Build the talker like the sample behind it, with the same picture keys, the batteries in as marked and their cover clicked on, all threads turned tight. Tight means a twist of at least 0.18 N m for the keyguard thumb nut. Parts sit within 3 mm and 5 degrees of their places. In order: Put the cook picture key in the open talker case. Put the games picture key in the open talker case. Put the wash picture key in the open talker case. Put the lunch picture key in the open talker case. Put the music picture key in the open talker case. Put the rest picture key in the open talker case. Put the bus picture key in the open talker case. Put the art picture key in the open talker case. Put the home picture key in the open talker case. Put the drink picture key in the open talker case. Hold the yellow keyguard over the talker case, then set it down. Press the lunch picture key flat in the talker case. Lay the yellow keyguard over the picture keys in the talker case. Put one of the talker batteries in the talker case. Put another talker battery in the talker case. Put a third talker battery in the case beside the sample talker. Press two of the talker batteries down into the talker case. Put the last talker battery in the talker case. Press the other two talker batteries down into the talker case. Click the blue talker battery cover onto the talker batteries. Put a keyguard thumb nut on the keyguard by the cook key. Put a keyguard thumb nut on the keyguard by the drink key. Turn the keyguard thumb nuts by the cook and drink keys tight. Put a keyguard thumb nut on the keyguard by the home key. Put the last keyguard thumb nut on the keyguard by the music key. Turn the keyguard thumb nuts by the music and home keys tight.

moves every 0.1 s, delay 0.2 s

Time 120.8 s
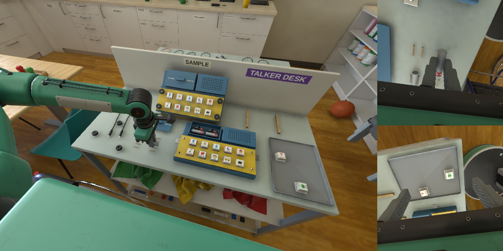C550 R612592296500600500474500404110e657552216 L461630336500600500484500401013e372553324

L517495508500463500500
L519497508500463500500e520498515
L520499509500463499500e519497514
L520499510500463499500
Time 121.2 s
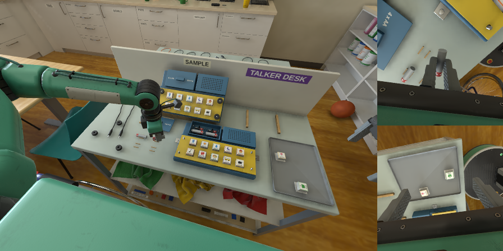C550 R612592296500600500474500404110e657552216 L468627340499600500535500406013e379552330

L520499509500463500500
L520499509500462500500
L520500510500462500500
L520500510500463500500e522500512
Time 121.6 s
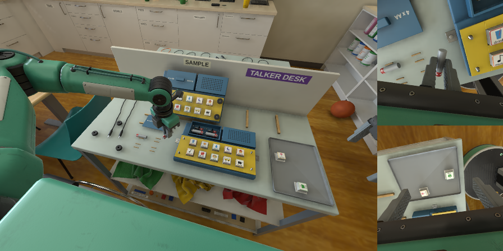C550 R612593296500600500474500404110e657552216 L477627344500600500579500439013e387553335

L520499510501463499500e523497511
L520499509501463499500
L520499509500462500500
L520499510500462500500
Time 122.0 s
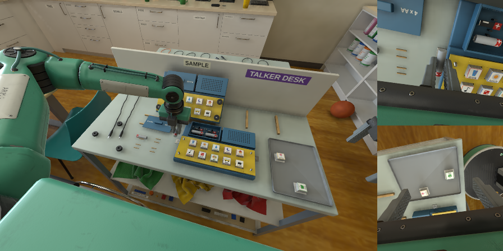C550 R612594296500600500474500404110e657552216 L486629349500600500599500489013e396553340

L520500510500463500500
L520499510501463499500e522500507
Re500504503 L520498510501463499500e523498507
L520498510500463500500e522501507
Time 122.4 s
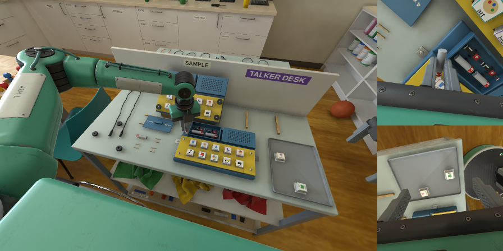C550 R612593296500600500474500404110e657552216 L495627353500600500590500543013e405553343

L520499510500463500500e523501507
L519502509500463499500e521504505
Re500501502 L517501508501467499500
L513503506501473500500
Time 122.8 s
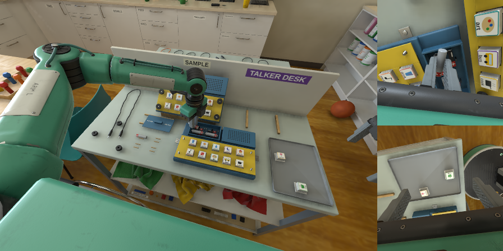C550 R612592296500600500474500404110e657552216 L504627357500600500555500584013e414553346

L509501504501482500500
L504503502500489500500
L502500501500494499500
hold
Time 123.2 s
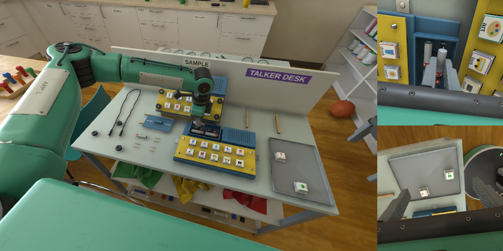C550 R612593296500600500473500404110e657552216 L508629360500600500528500596013e419554347

hold
hold
L498506499
L497513499
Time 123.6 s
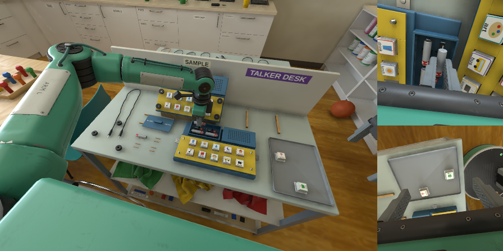C550 R612593296500600500474500404110e657552216 L509629360500600500526500597013e419554347

L497515500
L498512500
L499510499
L499508499
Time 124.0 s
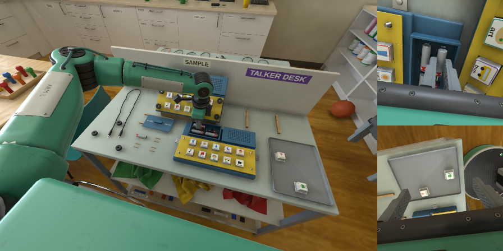C550 R612593296500600500473500404110e657552216 L508635360500600500526500597013e419557347

L498506499
hold
L498505499
hold
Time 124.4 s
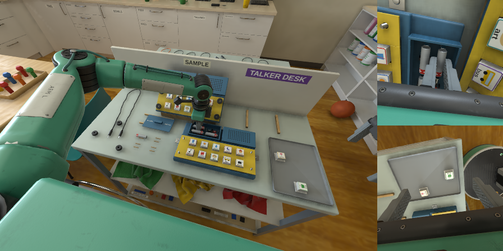C550 R612593296500600500473500404110e657552216 L508636360501600501526499597013e419558347

L498504499500500501510
L498504499500500501505
L498502497
L499492499
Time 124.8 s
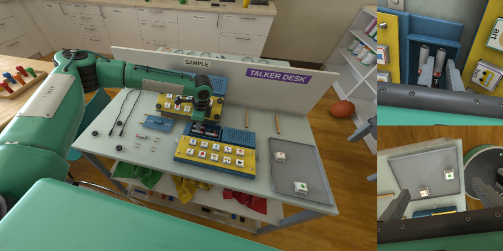C550 R612593296500600500474500404110e657552216 L508636360500600500526500597019e419558347

L499483499
L498482497
L497490494
L496498492
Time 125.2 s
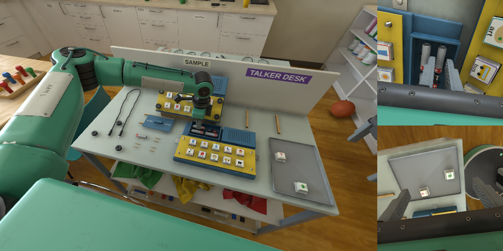C550 R612593296500600500474500404110e657552216 L508631359500600500526500597018e418556346

L496502491
L497505494
L499507497
L499508499
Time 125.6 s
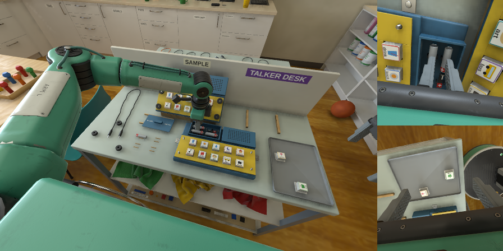C550 R612593296500600500474500404110e657552216 L507632357500600501526500597018e417556346

L499508500
L499508500
L498511499
L498511499
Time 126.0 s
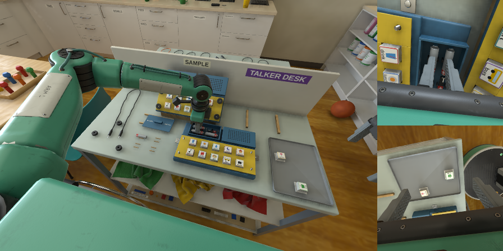C550 R612593296500600500474500404110e657552216 L507634357500600501526499597018e417558347

L498510499499500500500
hold
hold
L498496499e500495501
L495483499e496489499
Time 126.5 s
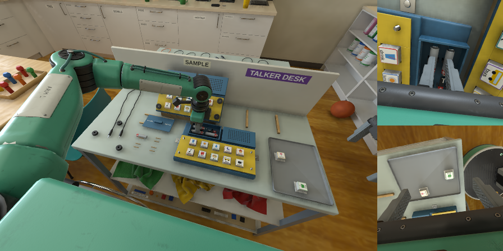C550 R612593297500600500474500404110e657552217 L507635357500600501526499597018e417558347

L481477498e480486495
Re500501501 L463482495500500500508e466490491
L451491495e454494486
L447497495
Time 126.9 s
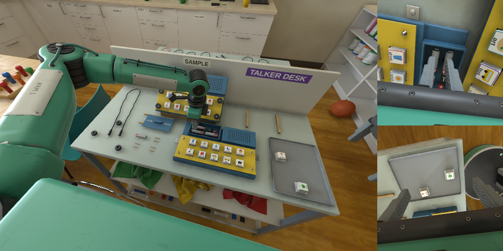C550 R611592296500600500473500404110e656552216 L499627356500600500526500597021e409553344

L446502495
L447501496500500500500
L446501495
L445502494e456501471
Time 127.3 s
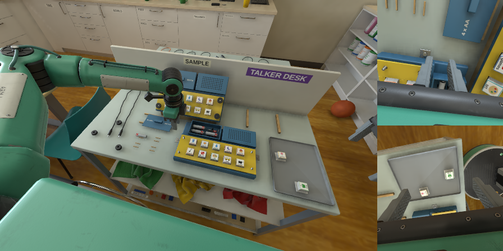C550 R612592296500600500474500404110e657552216 L477627354500600500526500597026e388553336

L446504495e458500469
L448507495e461501468
L455510495e468504471
L463510496e476506476
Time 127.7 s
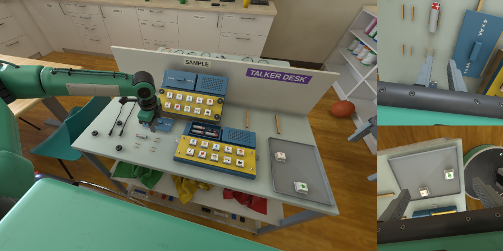C550 R612593296500600500473500404110e657552216 L455630353500600500526500597026e369555322

L475509497
L485506498
L493503499
hold
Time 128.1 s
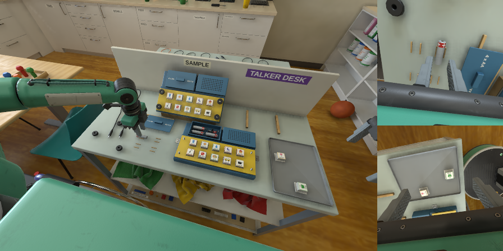C550 R612593296500600500474500404110e657552216 L443634352500600500526500597026e361557314

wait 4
L500499499
hold
hold
L500507499
L501514500
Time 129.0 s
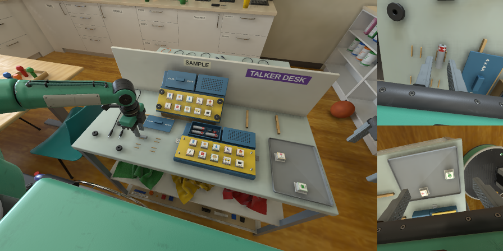C550 R612593296500600500474500404110e657552216 L443635352500600500526500597026e361557314

L501517500
L500515499
L499508499
L499502499500500500482
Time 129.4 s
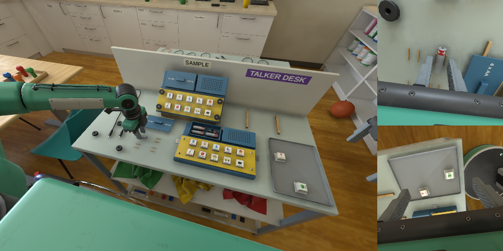C550 R612593296500600500474500404110e657552216 L443641352500600500526500597026e362559315

hold
hold
hold
L500497499
L501486499
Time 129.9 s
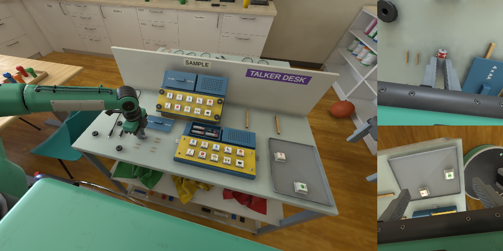C550 R612593296500600500474500404110e657552216 L443642352500600500526500597013e362559315

L503473500500501500500
L510470500500507500500e504489504
L517474500500515500500e510489511
L522482501500525500500e515490516
